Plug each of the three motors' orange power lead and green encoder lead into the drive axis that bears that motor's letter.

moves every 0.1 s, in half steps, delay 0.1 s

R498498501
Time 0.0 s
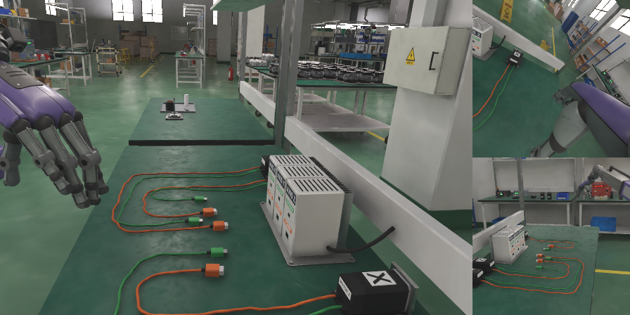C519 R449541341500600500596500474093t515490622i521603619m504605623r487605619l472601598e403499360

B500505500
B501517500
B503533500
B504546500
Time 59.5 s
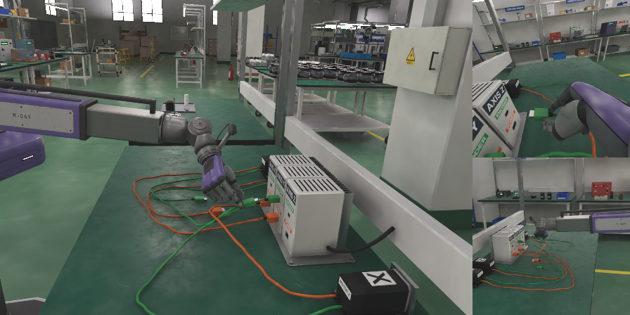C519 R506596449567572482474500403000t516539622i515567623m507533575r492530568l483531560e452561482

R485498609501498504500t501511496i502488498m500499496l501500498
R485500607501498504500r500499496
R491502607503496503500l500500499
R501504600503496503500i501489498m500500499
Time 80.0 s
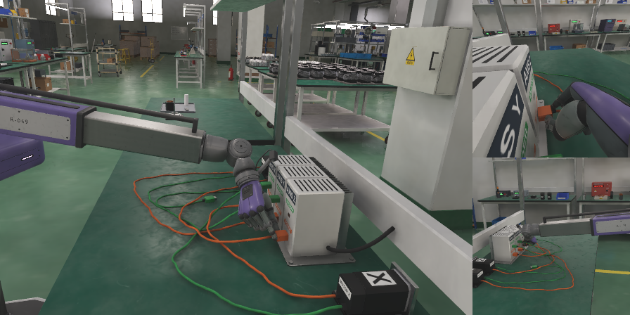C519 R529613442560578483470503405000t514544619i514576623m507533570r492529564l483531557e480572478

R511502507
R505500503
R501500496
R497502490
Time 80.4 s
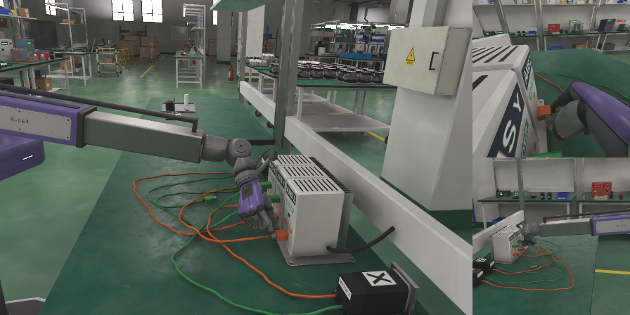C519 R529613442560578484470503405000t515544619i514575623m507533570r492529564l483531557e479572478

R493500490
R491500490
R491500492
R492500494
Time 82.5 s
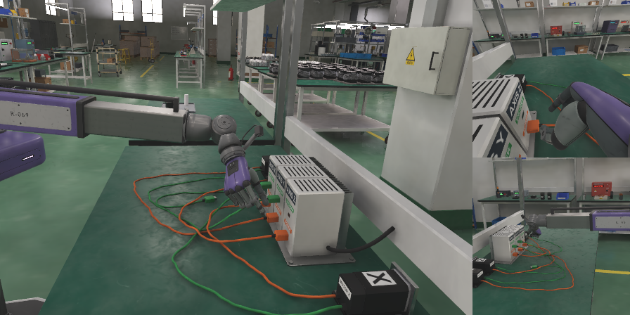C519 R518596444562578486474503403014t515525622i515571622m507536586r491532578l482532570e469558478

R425496584497486497500
R427508589499486496500
R426510587499484496500
R426508585499484496500
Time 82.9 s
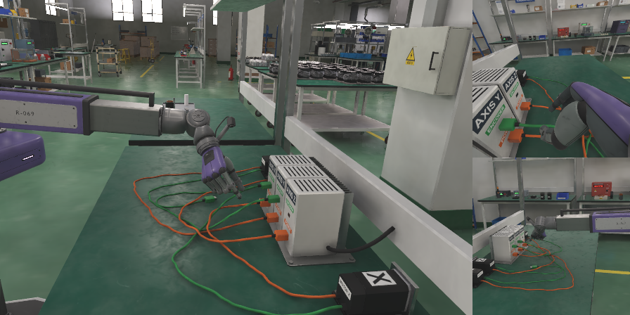C519 R502596464565575492486502401014t515525622i515571622m507536586r491532578l482532570e445558493

R426506585499484496500
R426508587501486496500
R428514585499486496500
R427524583499484496500
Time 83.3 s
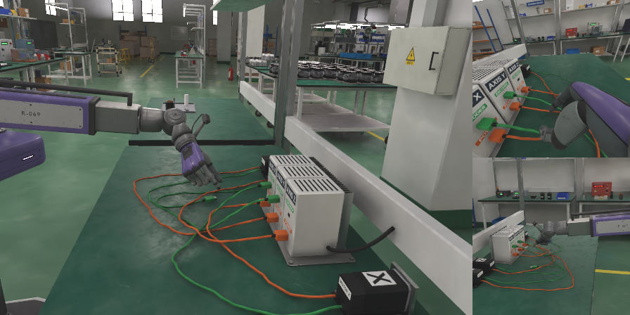C519 R489597479568573497494502400014t515525622i515571622m507536586r491532578l482532570e431559501

R432534577499484496500
R438548569499484496500
R447554558499486496500
R462548539499488498500
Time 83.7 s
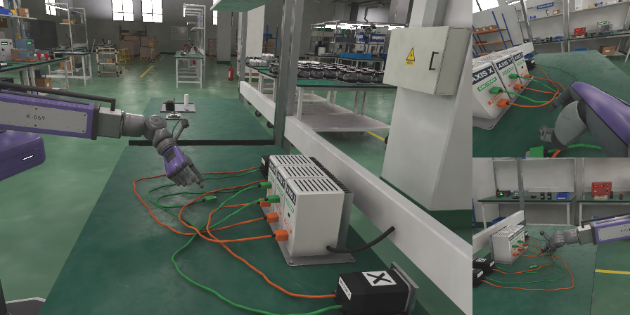C519 R476605494570571503505500400014t515525622i515571622m507536586r491532578l482532570e415566511

R475536522
R491524505502496499500
R501514498
R505510494
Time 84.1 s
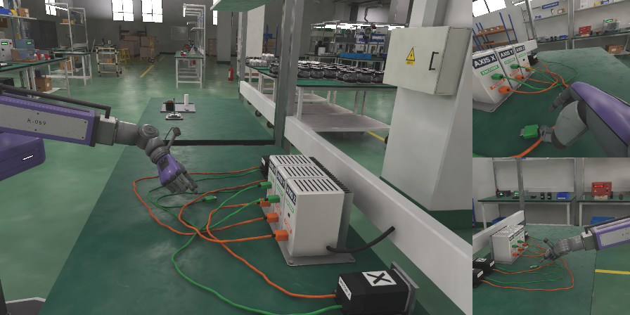C519 R472612498571570507510500400014t515525622i515571622m507536586r491532578l482532570e408573514

R503506497
R501502498
hold
hold
R515504508500504500500t500498500i499502500
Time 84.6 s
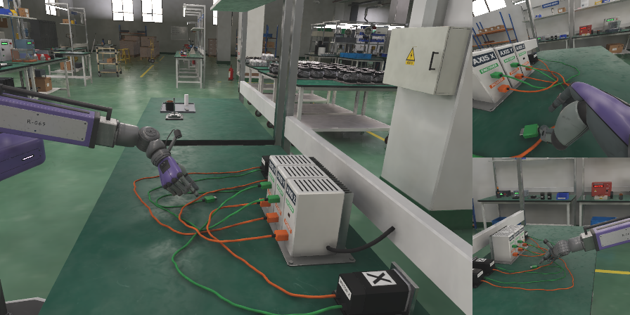C519 R473613498571570507510500400014t515525622i515571622m507536586r491532578l482532570e409574513

R531510518500508500500
R546522526500510500500i500501500
R546532526500510500500
R525538513
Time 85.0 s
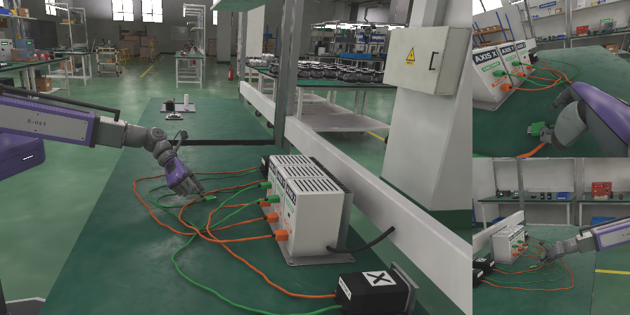C519 R478616501571570504506500400016t515523622i515572622m507536586r491532578l482532570e416576518

R500534500
R482520489
R478508488t501501500i500501500
R486504496t500503500i500498500
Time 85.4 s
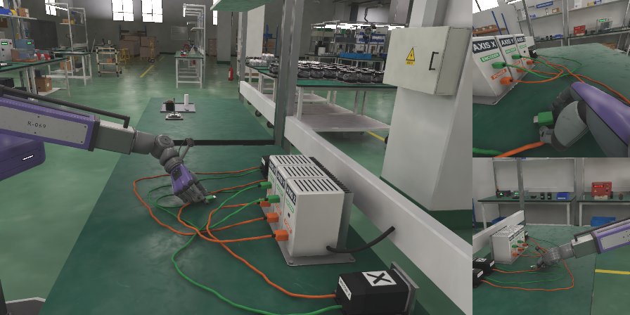C519 R480622502571571502503499400016t515523622i515572622m507536586r491531578l482532570e419582520

R495502506t499504500
R500502506t498504500
R499502504t498503500
Rt499503500
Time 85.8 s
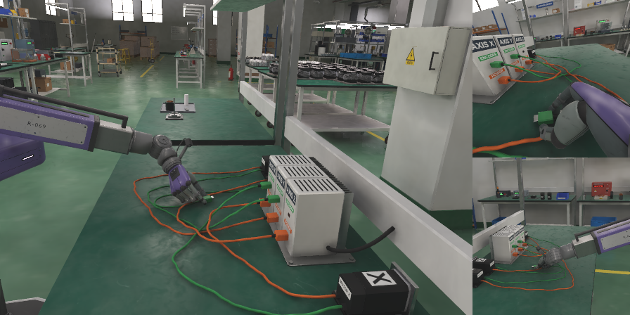C519 R479622503570571501503499400011t516527622i515570623m507536586r491532579l481532571e418582520

Rt499503500
Rt499503500
Rt499503500
Rt499504500i500504500
hold
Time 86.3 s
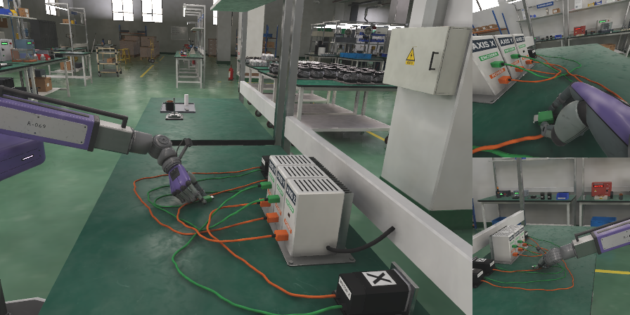C519 R479622503570571502503499400008t516531622i515571623m507536586r491532579l481532571e418582521

Rt499504500
Rt499504500i500503500
Rt499504500
hold
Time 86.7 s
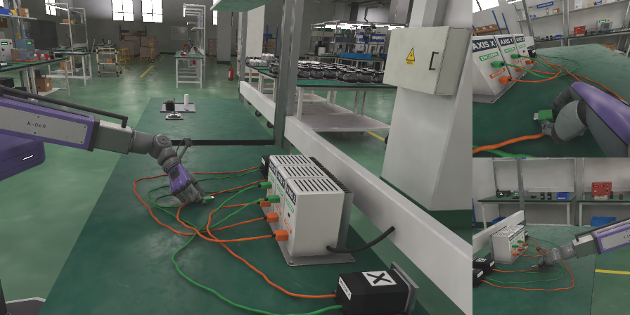C519 R479622503570571502503499400006t516535622i515576623m507536586r491532579l481532571e418582521

Rt499503500
Rt499504500
hold
Rt499504499
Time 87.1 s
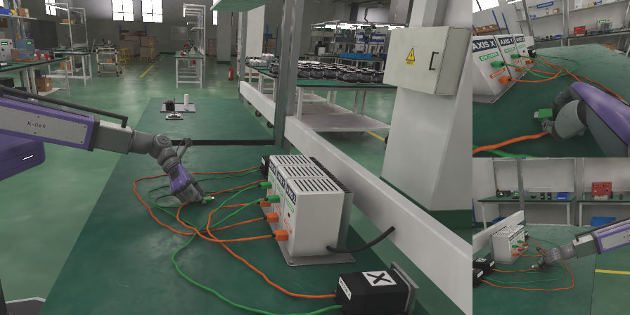C519 R479622503570571502503499400003t516538623i515576623m507536586r491532579l481532571e418582521

Rt499501499i500499501
Rt499506497i500494500m500499499r501499497l501500499
Rt500510496i501489499m500498496r501499496l502499496
Rt500511496i501487499
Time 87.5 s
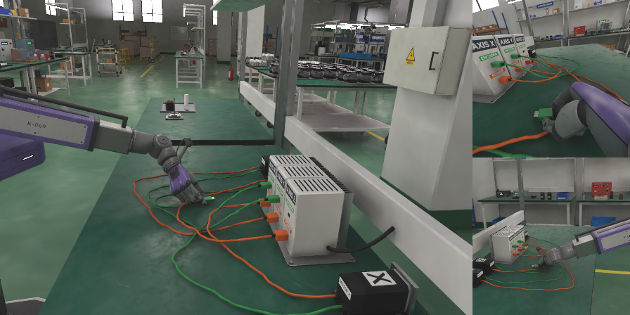C519 R479622503570571502503499400001t516539622i515575623m507536586r491532578l482532570e418582521

Ri501489499m500498496r500499496l502499496
Rm500498496r500499496l502499496
Rt501511496m500498496r500499496l501499496
Rm500498496r501499496l501499496
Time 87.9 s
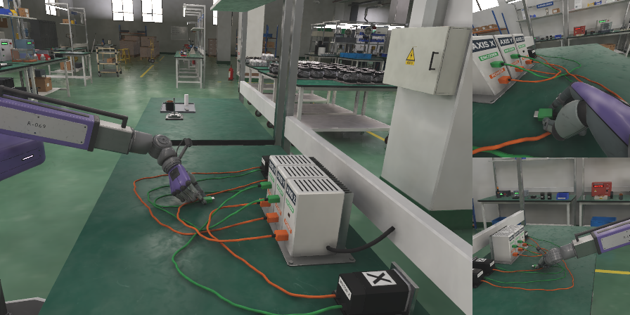C519 R479622503570571502503499400000t516540622i516573623m507534582r491531574l484530564e418582521

Rt500511496m500499496r500499496l501500496
Rm500499496r500499496
Rm500499496r500499496l500500498
Rm500499496r500499496l500500498
Rm500499496r500499496
Rt500509497m500499498r500500498l500501500
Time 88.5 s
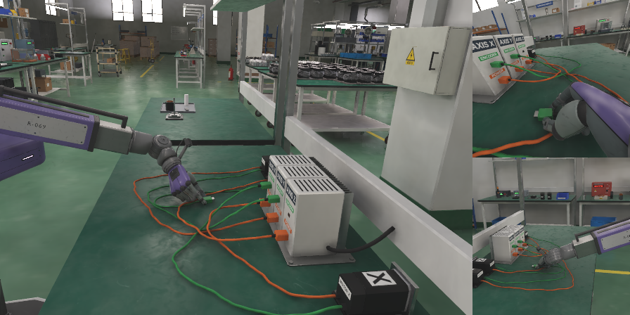C519 R479622503571571502503500400000t516540622i516574623m507533577r492529568l484530558e418582521

Rt499499499i500492499m500501503r500501503l500501504
Rt499489500i500495500r500502506l499502510
Rt499486500i500496500m500503510r500501505l499501509
Rt499486501i500496500r500501504
Rt498489501r500501505
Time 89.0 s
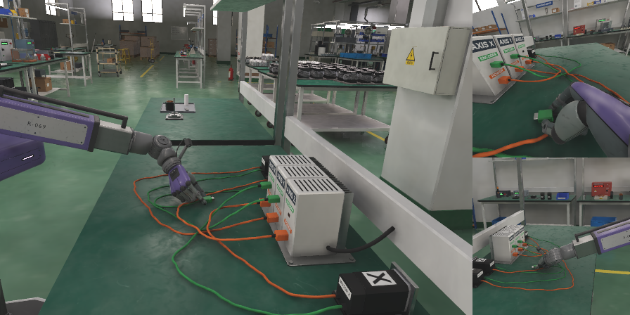C519 R479622503571571502503500400005t516533621i515572623m507534580r492530573l482531565e418582521

Rt497491501i499497500r500502505l500501502
Rt497493500m500501501r499502505l500501502
R498498499500504500500r499502505l500501503
R494496495500514500500t497495500
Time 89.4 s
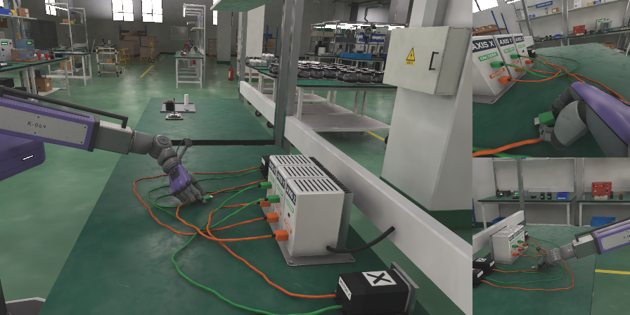C519 R479622503571571502503500400013t516525622i515569623m507536586r491531578l482532568e418582521

R492496494500522500500t497497501r500502502l500500502
R490500495500526500500i500501500
R493502496500520500500t498501501r500501500
R495502497500512500500t497503500r500500499
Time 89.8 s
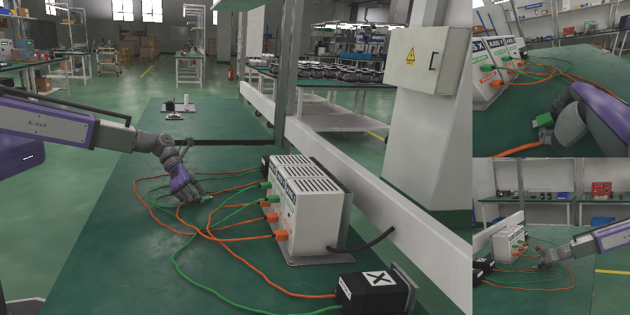C519 R477622502570571491488500401018t516520622i515568623m507536587r491533581l482532571e421582525

R499502496500504500500t497504500i500501500r501500498
Rt497505499r501499498
Rt496506499r501499498
R499502496499498502500t498505499i500499500
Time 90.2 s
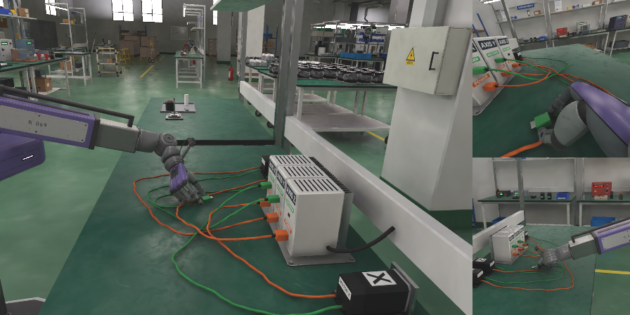C519 R477622502570570490485500401017t516521623i515569623m507536587r491533579l482532571e421582525

R499498496499488511500t499503499i501496499r500499499
R497496497501476518500t499507498i501491499m500499498r500499497l501500498
R497496497501468525500t498503500i500501500m499500500r499499499l500501500
R496498499501470523500t498502500i499503500l500500501
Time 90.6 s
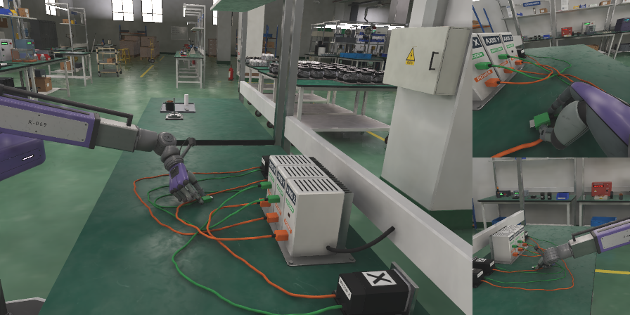C519 R477622502566575495493500400010t516526622i516565622m507536586r492531578l482532570e421580523

R498498499500480515500t498500501m500500501
R498500499t497499501i500501500
hold
hold
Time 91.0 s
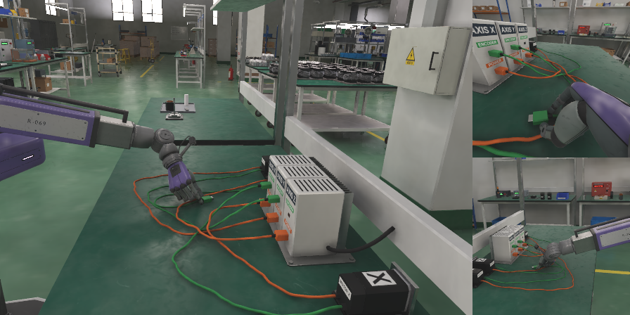C519 R476622502558582504507500400008t517529622i515568623m506536587r491531578l481532571e420577519

Rt496497500
Rt497503500i500499500
R500500500500498500500t498504500i500497500
R501500502
Rt498505500i500496500
Rt498504500i500496499
